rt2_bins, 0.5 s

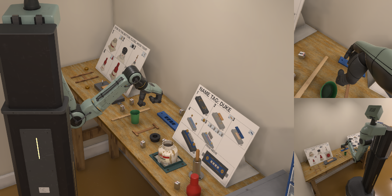R 306 -472 87, 10 7 -99, 51 -86 -1, 31, tips 21 22 131, 21 91 132, 8 52 89, -13 48 80. Base. Camera -1758 -461 1366, 86 0 -52, 0 -100 0

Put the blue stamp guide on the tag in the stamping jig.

0 96 60 89 119 142 127 187 128 128 128 128 128 128 128 128 128 128 128 128 128 128 128
